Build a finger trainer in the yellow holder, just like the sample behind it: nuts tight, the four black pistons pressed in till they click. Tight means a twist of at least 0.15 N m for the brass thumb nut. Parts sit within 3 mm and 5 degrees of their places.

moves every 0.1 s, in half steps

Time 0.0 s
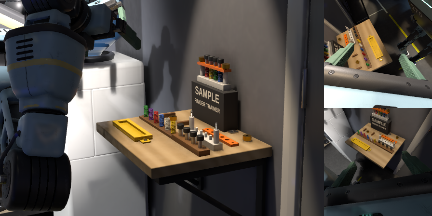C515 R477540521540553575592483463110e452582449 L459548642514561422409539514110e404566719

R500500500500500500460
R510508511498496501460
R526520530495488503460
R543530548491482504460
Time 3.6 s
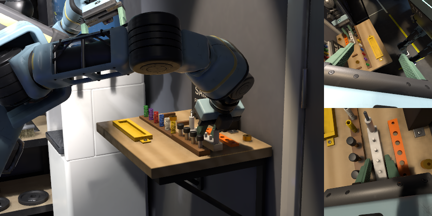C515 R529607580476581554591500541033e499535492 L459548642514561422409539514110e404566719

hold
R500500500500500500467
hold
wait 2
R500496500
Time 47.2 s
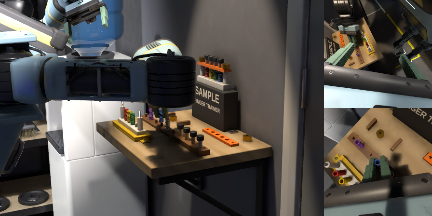C515 R502601613513579560598500480013e506555505 L445548650514561422409539514110e387565722

R482466486500484500500
R475476481500476500500
R471488476500468500500
R467492474500464500500
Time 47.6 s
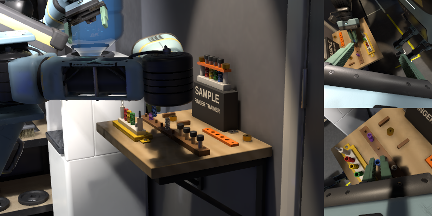C515 R496596609501579562600499500013e505553500 L445548650514561422409539514110e387565722

R465492473500464500500e491494473
R465492473499466503500
R465492473499466503500
R467494474500466500500
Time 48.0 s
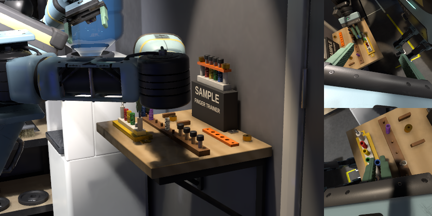C515 R488594603485579560597500526013e503552495 L445548650514561422409539514110e387565722

R471498476500468500500
R481508483500478500500
R488514488500488500500
R493512495
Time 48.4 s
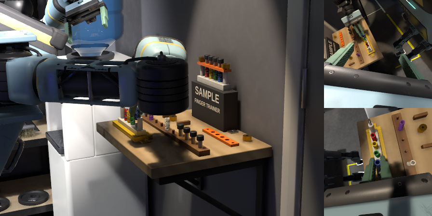C515 R484596600476579557592499539013e502554493 L445548650514561422409539514110e387565722

R496508497
hold
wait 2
R501502502
R499506503
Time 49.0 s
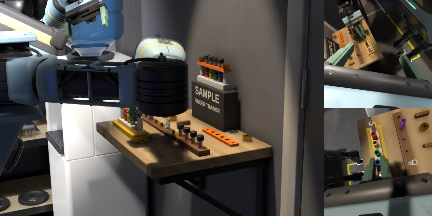C515 R484597600477579557592499539013e502555492 L445548650514561422409539514110e387565722

R499510503
R501510502
R501510502
R500512500
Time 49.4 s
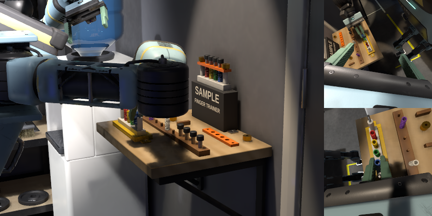C515 R484599600477579557592499539013e502556493 L445548650514561422409539514110e387565722

R500512500
R500512500
R500508500
hold
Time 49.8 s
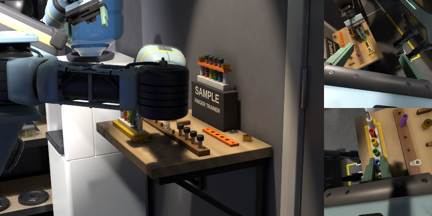C515 R484601600477579557592499539013e502557493 L445548650514561422409539514110e387565722

hold
R500500500500500500500
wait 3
R500500500500500500511
hold
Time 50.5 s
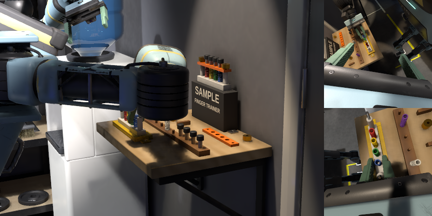C515 R484601600477579557592499539024e502557493 L445548650514561422409539514110e387565722

hold
hold
R500494500
R502474499
R510450497498500501512
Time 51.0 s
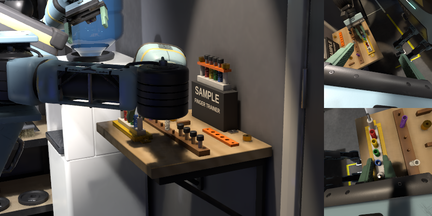C515 R484599600477579557592499539024e502556493 L445548650514561422409539514110e387565722

R533438495
R556438493
R577460489
R589484486502500499500
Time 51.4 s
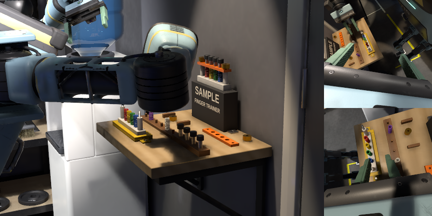C515 R495587598476579556592500539036e502552492 L445548650514561422409539514110e387565722

R595500485e499504498
R598504486e502504504
R598504486500500500500e505506511
R596506487e508508521
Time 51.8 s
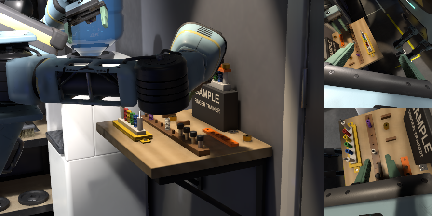C515 R516587594476579557592500539036e502554493 L445548650514561422409539514110e387565722

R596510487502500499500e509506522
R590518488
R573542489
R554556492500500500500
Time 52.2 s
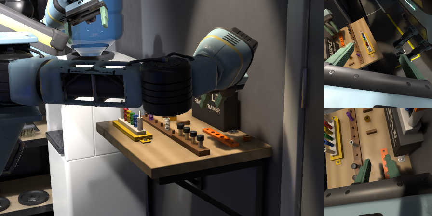C515 R535591591476578558592499539036e504556498 L445548650514561422409539514110e387565722

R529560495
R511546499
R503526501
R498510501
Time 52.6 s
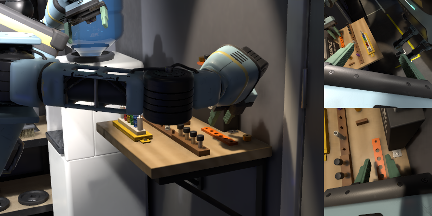C515 R539601591476578557592499539036e505561500 L445548650514561422409539514110e387565722

hold
hold
R501502502
R504516513500502500500
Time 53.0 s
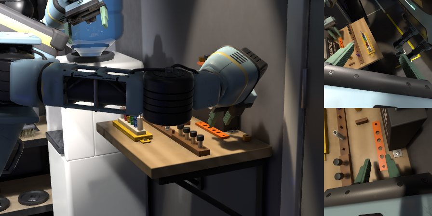C515 R539602591476578557592499539036e505561500 L445548650514561422409539514110e387565722

R505530524
R505534520500502500500
R503530505
R500518500
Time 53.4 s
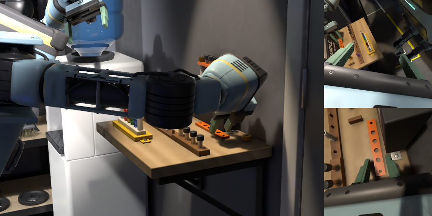C515 R540609594477578558592500538036e505564503 L445548650514561422409539514110e387565722

hold
hold
R500500500500500500464
hold
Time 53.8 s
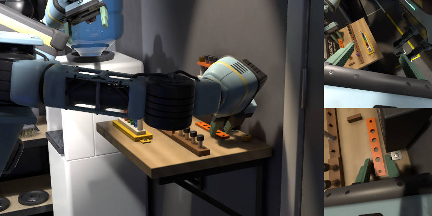C515 R540609594477578558593499538027e505565503 L445548650514561422409539514110e387565722

hold
hold
R498496501
R495476498
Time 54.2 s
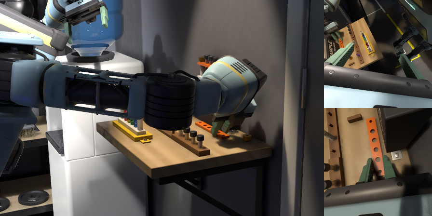C515 R540609594477578558593500538023e505565503 L445548650514561422409539514110e387565722

R494456496
R494450496
R492456497
R495472498
